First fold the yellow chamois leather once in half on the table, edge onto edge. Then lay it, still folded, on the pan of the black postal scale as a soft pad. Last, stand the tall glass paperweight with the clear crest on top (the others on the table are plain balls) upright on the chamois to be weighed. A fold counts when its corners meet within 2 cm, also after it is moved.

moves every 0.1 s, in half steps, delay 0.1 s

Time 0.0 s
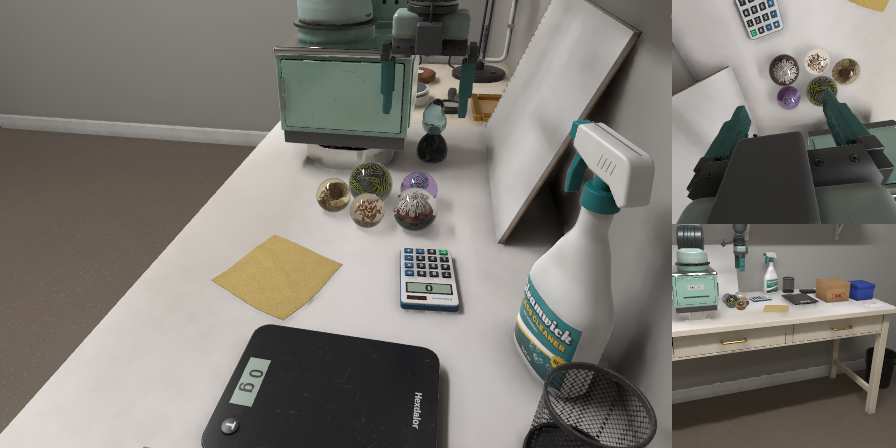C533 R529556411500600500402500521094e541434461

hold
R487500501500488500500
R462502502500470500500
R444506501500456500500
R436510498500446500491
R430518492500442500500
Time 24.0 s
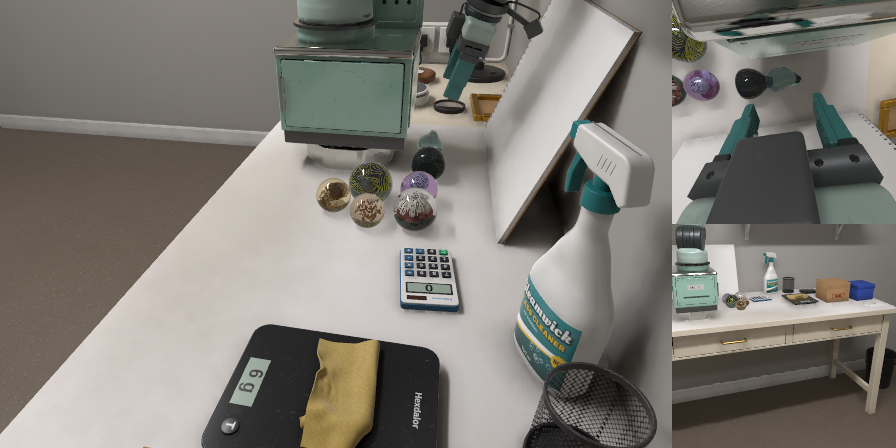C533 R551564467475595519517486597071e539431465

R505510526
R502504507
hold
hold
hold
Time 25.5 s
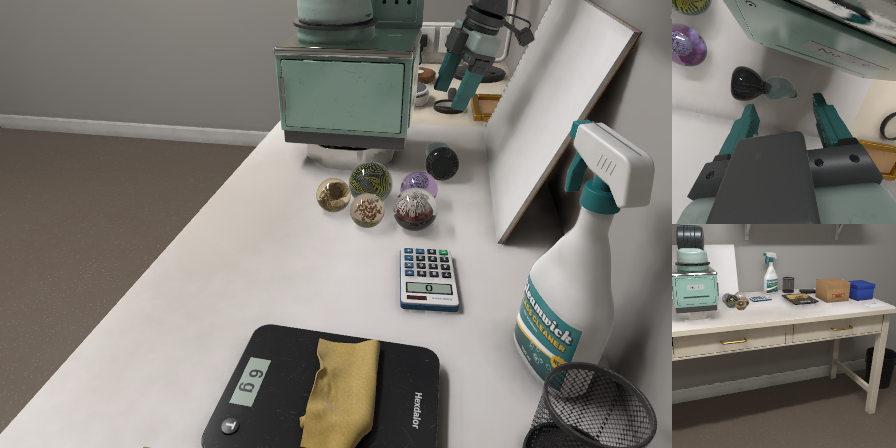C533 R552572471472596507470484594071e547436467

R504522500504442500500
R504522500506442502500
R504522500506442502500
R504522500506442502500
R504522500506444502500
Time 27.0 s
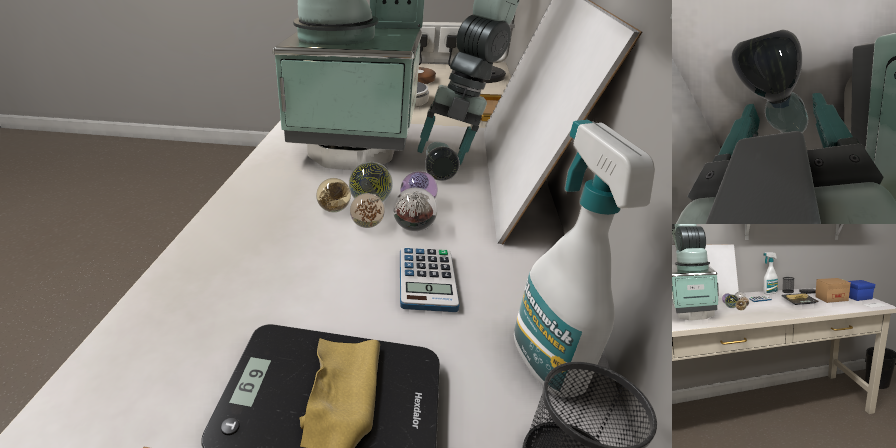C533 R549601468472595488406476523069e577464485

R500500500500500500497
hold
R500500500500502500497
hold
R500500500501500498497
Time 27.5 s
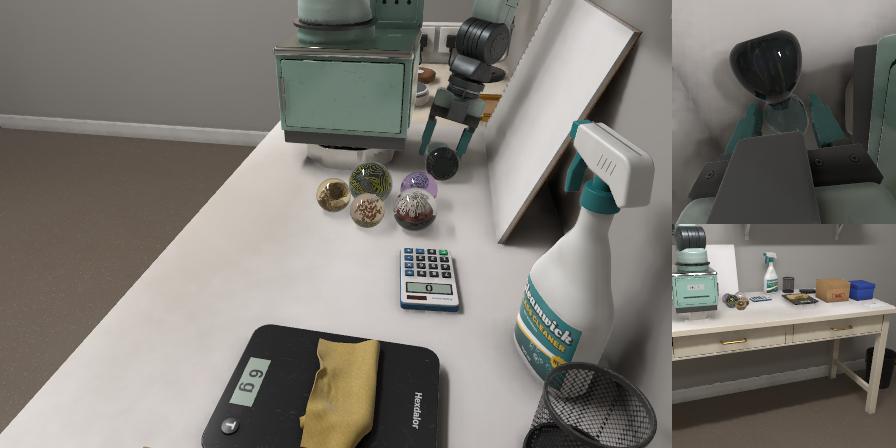C533 R549601468472595488406476524062e578465486

hold
R500498500500500500497
hold
R500500500500500500497
hold
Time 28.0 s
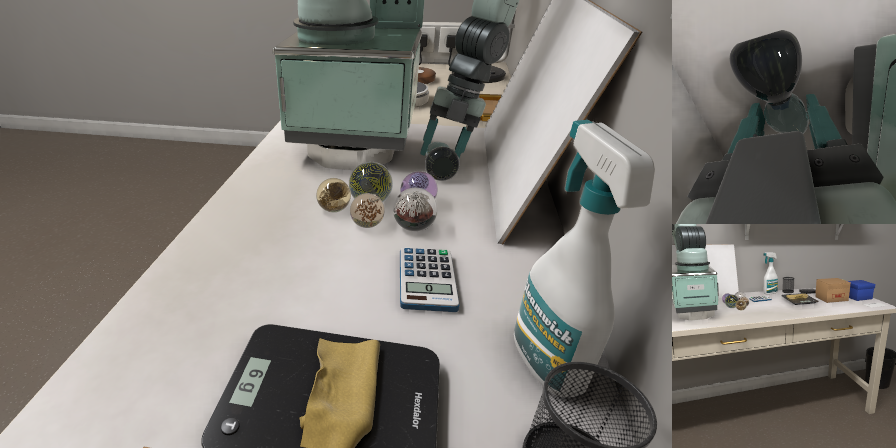C533 R549601468473596489406476523053e578465486

R500502500500500500497
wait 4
R504484495
R506468490499500497500
R507460488
R506458485499498497500
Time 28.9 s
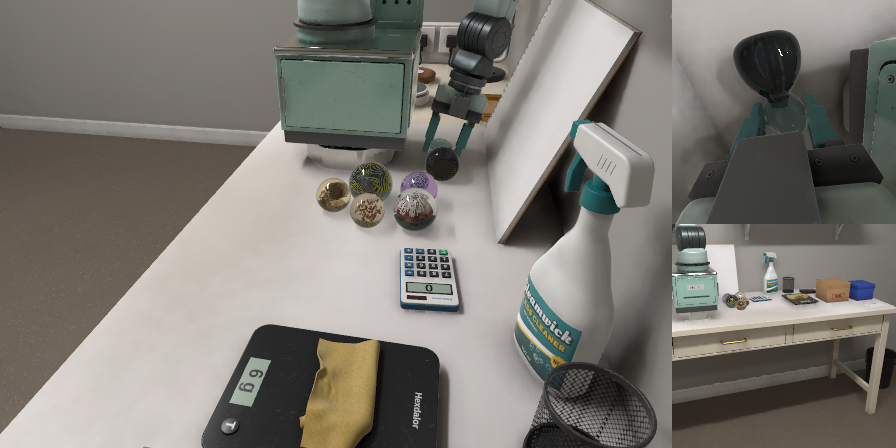C533 R550598467474596488405477523052e575461484

R508460486500498496500
R508460484
R507458481499500497497
R507462481500500496500
R508468480500498496500
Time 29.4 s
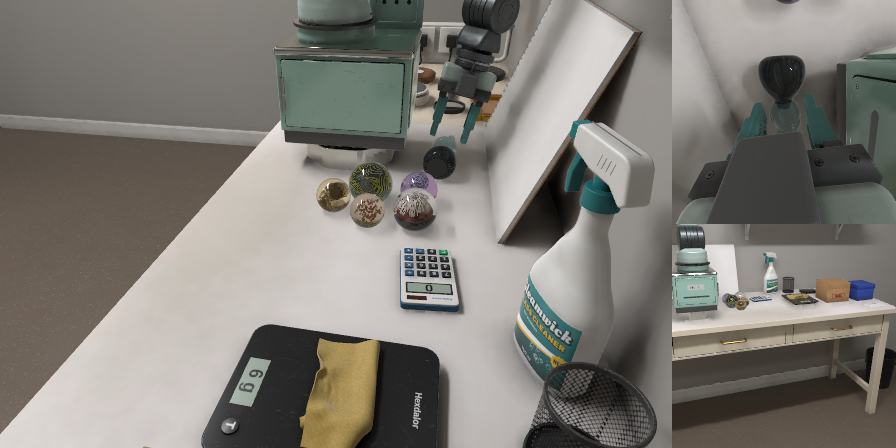C533 R552587463477596487405480523050e565449476

R509468478500498496497e460468471
R508468480500500496500e457470468
R505472481499500497497e461474474
R503484488e479486487
R501496496498500499497e494496498
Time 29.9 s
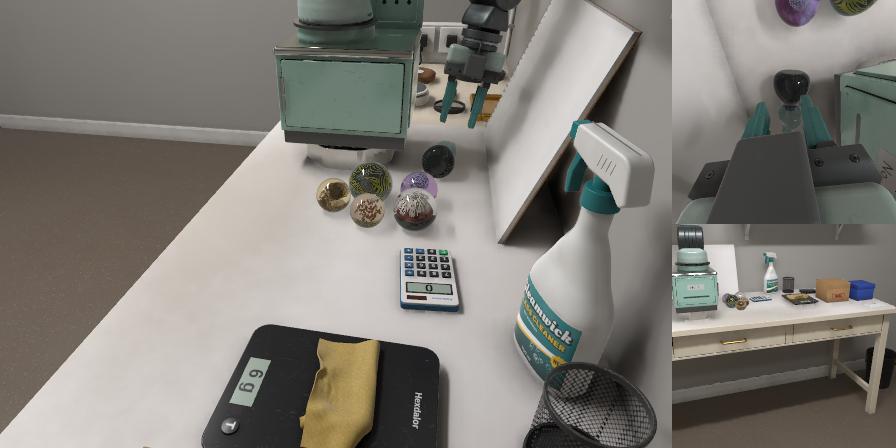C533 R553578457481597487404484522042e554440469

hold
R500500500500500500497
hold
R500500500500500500497
hold
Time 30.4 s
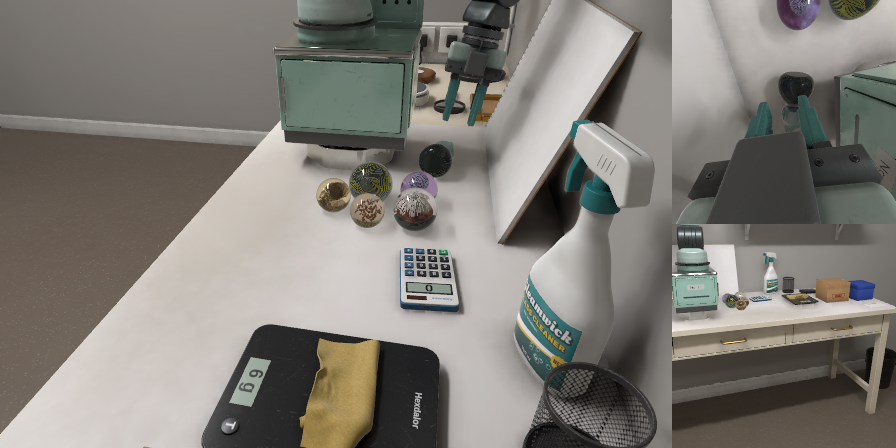C533 R554577457481597486404484522036e553440468

R500500500500500500497
hold
R500500500500500500497
hold
R500500500500500500497
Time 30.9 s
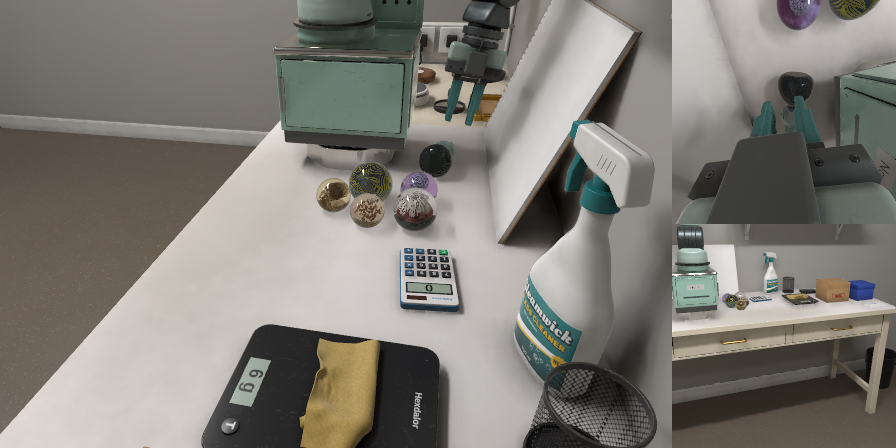C533 R554577457481597486404484522027e553440469

hold
R500500500500500500497
hold
R500500500500500500497
hold
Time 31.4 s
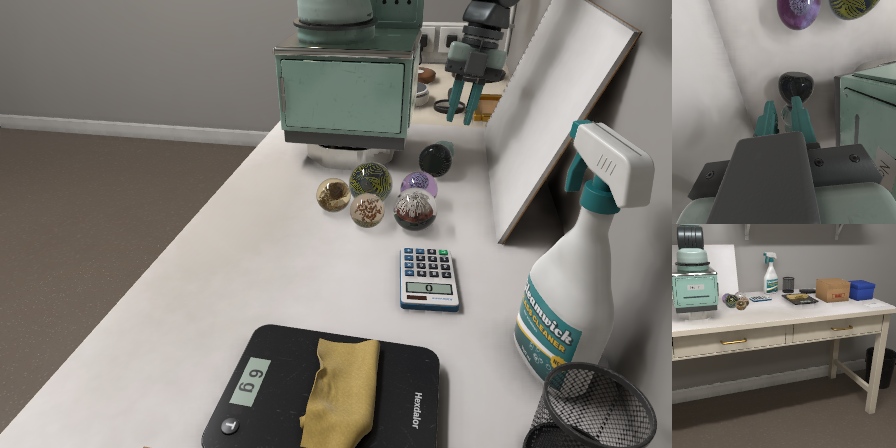C533 R554577457481597486404484522021e553440469

R500500500500500500497
hold
R500500500500500500497
hold
R500500500500500500497
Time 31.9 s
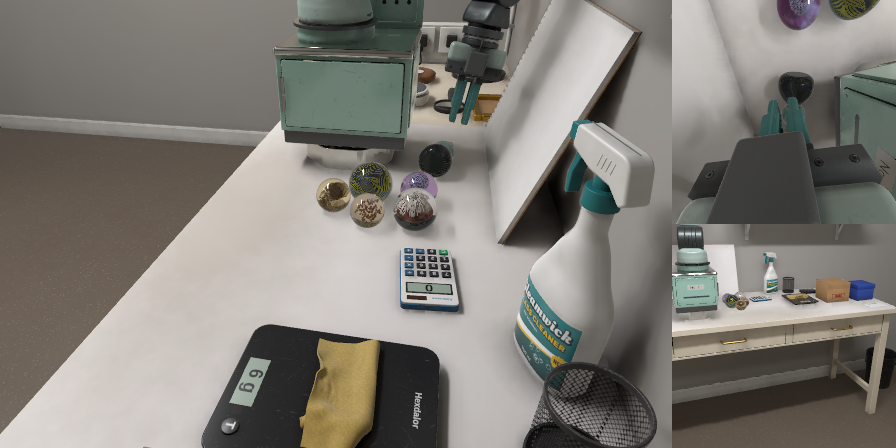C533 R554577457481597486404484522012e553440469

hold
R500500500500500500497
hold
hold
hold
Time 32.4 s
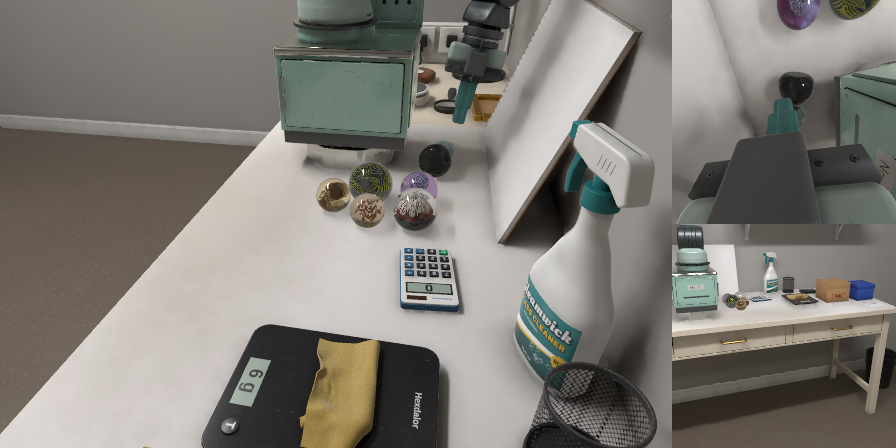C533 R554577457481597486404484522000e553440469

hold
hold
R500506517503504499540
R502514533507508498540
R502516539509510499540
R502516538509510499540
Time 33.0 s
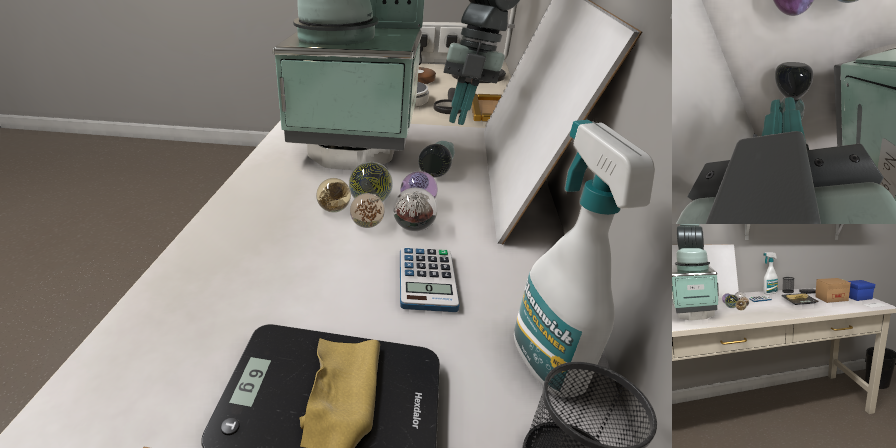C533 R554579461481598490405484525013e554441469

R502516538509510499540
R501520535507510498534
R498530527505508498500
R495542519505504498500
R492548510
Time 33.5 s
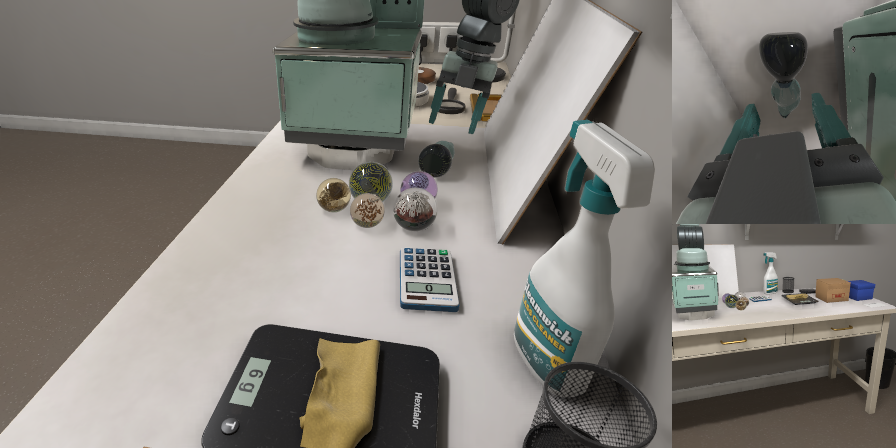C533 R554586470482598498407484532068e560445470

R490550503
R492548499
R492544499
R492540499
R494534500
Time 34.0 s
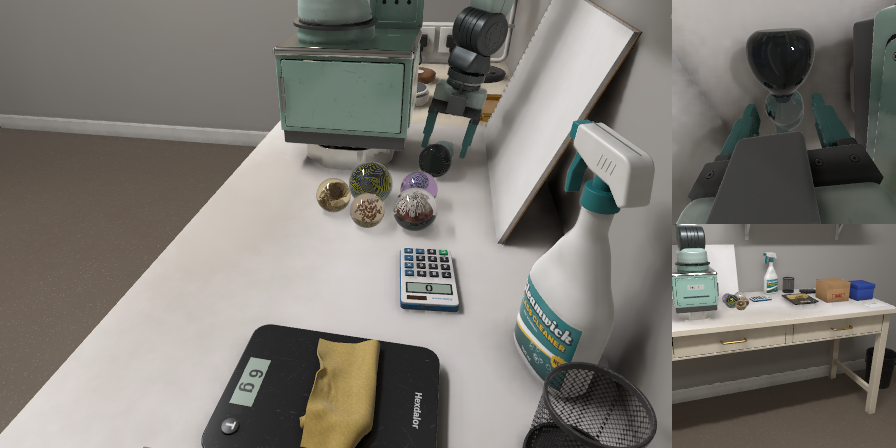C533 R552599471482598499407484532068e574460478

R498520499
R500506500
hold
R500500500500500500496
hold
